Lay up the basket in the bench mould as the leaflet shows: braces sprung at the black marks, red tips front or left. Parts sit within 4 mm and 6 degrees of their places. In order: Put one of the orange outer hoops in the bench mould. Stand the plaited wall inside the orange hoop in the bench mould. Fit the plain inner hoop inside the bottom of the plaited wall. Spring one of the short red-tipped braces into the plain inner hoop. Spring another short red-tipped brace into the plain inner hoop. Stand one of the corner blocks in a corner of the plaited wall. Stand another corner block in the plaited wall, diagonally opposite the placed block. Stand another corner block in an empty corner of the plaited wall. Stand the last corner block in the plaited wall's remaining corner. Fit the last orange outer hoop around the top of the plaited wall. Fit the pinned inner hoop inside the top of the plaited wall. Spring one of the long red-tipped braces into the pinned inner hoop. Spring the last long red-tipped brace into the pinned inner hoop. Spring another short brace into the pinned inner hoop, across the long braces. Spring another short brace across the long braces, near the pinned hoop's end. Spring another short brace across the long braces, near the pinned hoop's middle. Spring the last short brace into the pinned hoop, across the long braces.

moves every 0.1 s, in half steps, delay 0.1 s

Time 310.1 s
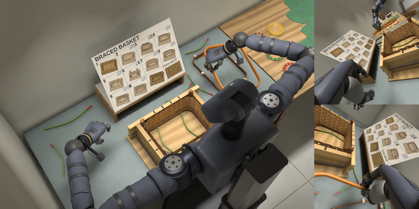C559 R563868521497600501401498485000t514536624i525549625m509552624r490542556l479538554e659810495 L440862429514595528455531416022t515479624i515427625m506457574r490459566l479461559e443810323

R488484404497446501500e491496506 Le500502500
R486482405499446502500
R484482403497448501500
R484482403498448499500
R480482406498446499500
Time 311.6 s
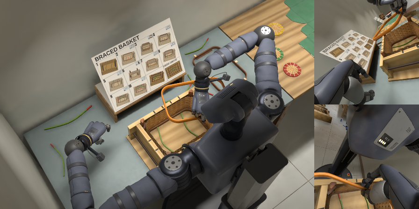C559 R545853446499600495506495400000t514536624i525549625m509552624r490542556l479538554e609800516 L440862429514595527455531416022t515479624i515427625m506457574r490459566l479461559e443811323

R467492416497452501500e361498483
R475510438497464501500e395508480
R485524463499476502500
R495520485
hold
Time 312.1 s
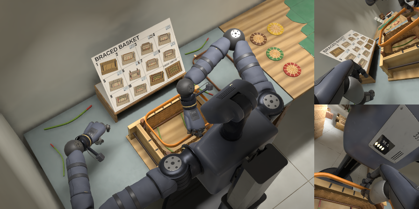C559 R538854429501600494540494408000t514536624i525549625m509553624r490542556l479538554e577800512 L439862429514595528455531416022t515479624i515427625m506457574r490459566l479461559e443811323

R502500501500500500500
hold
hold
R500532500501502503500
R501560503
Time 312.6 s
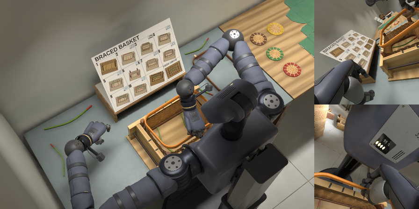C559 R538855429501600494540494408000t514536624i525549625m509552624r490542556l479538554e576801512 L440862429514595528455531416022t515479624i515427625m506457574r490459566l479461559e443811323

R495548511499502502500e502524501
R487522520
R490518513502500501500
R499526502503500502500
R503524495
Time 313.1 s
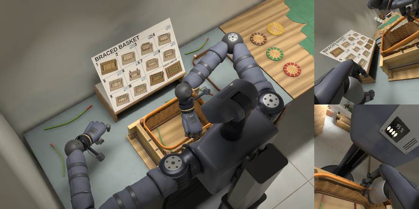C559 R537866432500600494539494408000t514536624i525549625m509552624r490542556l479538554e577806513 L440862429514595528455531416022t515479624i515427625m506457574r490459566l479461559e443811323

R507516493503500502500
R508526491507500504500
R504538493507500507500
R501530498506500506500e494500499
R497514505
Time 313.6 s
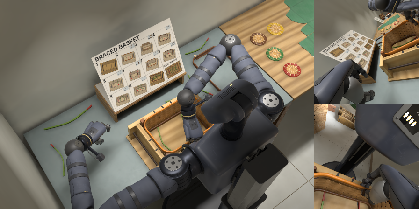C559 R538874430496600498539500408000t514536624i525549625m509552624r490542556l479538554e575809512 L440862429514595528455531416022t515479624i515427625m506457574r490459566l479461559e443811323

R497506505502500501500
R499504502502500501500
hold
hold
hold
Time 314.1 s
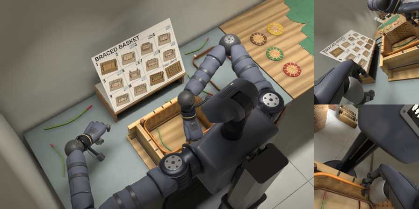C559 R538875431495600500539501408000t514536624i525549625m509553625r490542556l479538554e574808512 L440862429514595528455531416022t515479624i515427625m506457574r490459566l479461559e443810323

Rt504525489i495489495m497490495l500500501
Rt501509497i498496498m499496498
Rt500499500i500501500m500501500l501500500
Rt500498500i501502500m500502500l501500500
Rt500497500i501503500m500503500
Rt500496500i501504500m500503500
Rt500492500i500510499m500510499r500500503l500500503
Rt501496500i499511500m499508500r500499504
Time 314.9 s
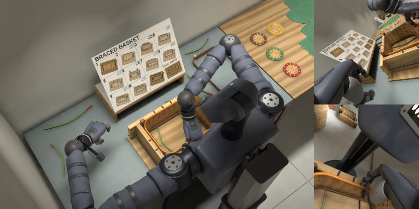C559 R537875431495600500539502408008t514533624i526554625m509557625r490542556l479538554e574808512 L440862429514595528455531416022t515479624i515427625m506457574r490459566l479461559e443810323

Ri498508500m498505500r500500505
Rm497501501r500500504l501500502
R500498500r500500503
R499480502
R498458503r500500502l500501501
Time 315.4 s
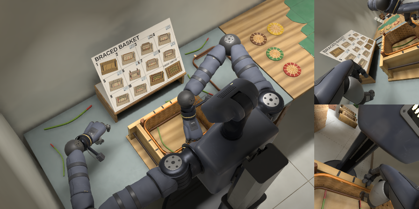C559 R537875431495600500539502408021t515529624i524564625m507565625r490542562l479538558e574808512 L440862429514595528455531416022t515479624i515427625m506457574r490459566l479461559e443810323

R500444504
R499442502r500500502l500501501
R499462502r500499501e502474497
hold
Rr500499501
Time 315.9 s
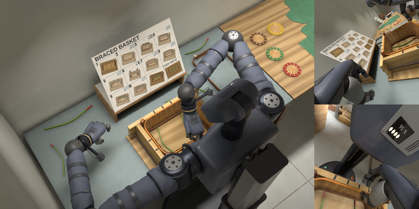C559 R537863432495600500539502408021t515529624i524564625m506565625r490542565l479539559e576802512 L440862429514595528455531416022t515479624i515427625m506457574r490459566l479461559e443810323

hold
R501498503500502500500t500495501i500505501m500505500
R505480515498510499500t500494501i500507501m500507500
R510462534499518497500t500494500i500506500
R519468565499526497500
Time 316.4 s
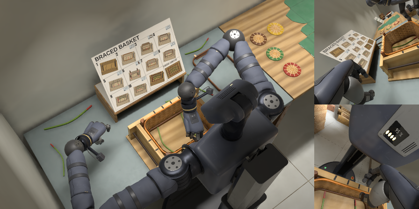C559 R537861433496600500536501407028t515525625i524568626m506569625r490541566l479539559e578801513 L439862429514595528455531416022t515479624i515427625m506457574r490459566l479461559e443811323

R525486590501530498500e614498520
R528496604500532500500e620504510
R527500606500532500500e615502500
R526500603499532497500
R523498601501532498500
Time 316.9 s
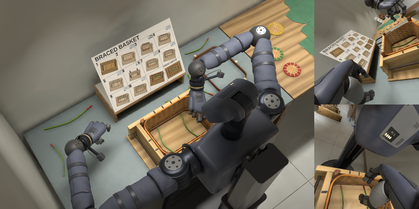C559 R543857456496600500510500400034t515522624i524571625m506572626r490541566l479539559e607800516 L440862429514595528455531416022t515479624i515427625m506457574r490459566l479461559e443810323

R525500602501532498500
R525502604501532498500
R525502604501530498500e563506482
R525502604501530498500e551502482
R525508602501532498500e543506484
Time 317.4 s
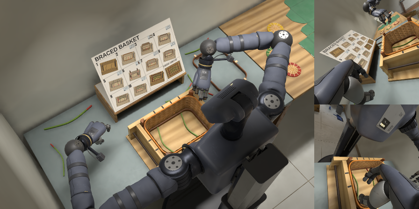C559 R549857484498600500480500402034t515522624i524571625m506572626r490541566l479539559e630803513 L440862429514595528455531416022t515479624i515427625m506457574r490459566l479461559e443810323

R523516601501532498500e534506486
R524528599501532498500
R523536596501532498500
R524546592500532500500
R521556588500532500500
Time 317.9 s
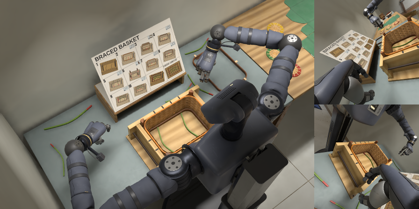C559 R556862511499600500452500412034t515522624i524571625m506572626r490541566l479539559e638806509 L440862429514595528455531416022t515479624i515427625m506457574r490459566l479461559e443811323

R520564582501532498500
R519568580501532498500
R517570576500530500500e491518504
R515568568500528500500e484516507
R511562547501524498500
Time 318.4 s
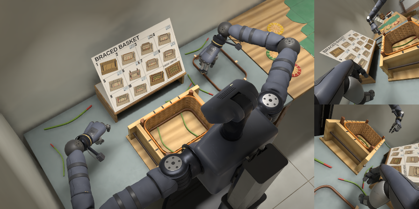C559 R561879533500600499428499430034t515522624i524571625m506572626r490541566l479539559e638812510 L440862429514595528455531416022t515479624i515427625m506457574r490459566l479461559e443811323

R508552526501518498500
R503530511502510501500
R501510503502504501500
hold
hold
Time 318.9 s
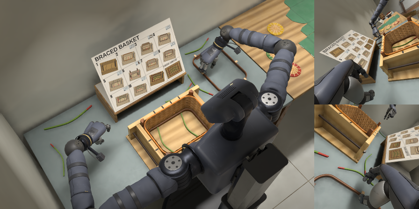C559 R563890541500600499419500441034t515522624i524571625m506572626r490541566l479539559e636815510 L440862429514595528455531416022t515479624i515427625m506457574r490459566l479461559e443811323

R497524498
R497552498
R498564496
R498560499502500501500
R498550499e487516502
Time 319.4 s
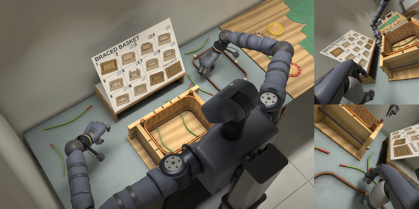C559 R562899540500600500419500441034t515522624i524571625m506572626r490541566l479539559e634819511 L440862429514595528455531416022t515479624i515427625m506457574r490459566l479461559e443811323

R500536500
R500518500
hold
hold
hold
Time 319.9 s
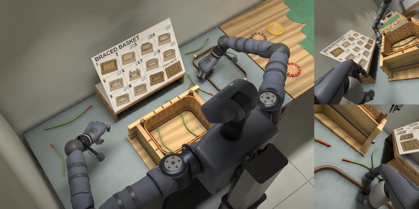C559 R562907540500600500419500441034t515522624i524571625m506572626r490541566l479539559e631822511 L440862429514595528455531416022t515479624i515427625m506457574r490459566l479461559e443811323

Rt500505500i500495500m500494500
hold
Rt500505500m500494500
Rt500504500i500495500m500494500
Rt500504500i500495500m500494500
Rt500504500i500495500m500494500
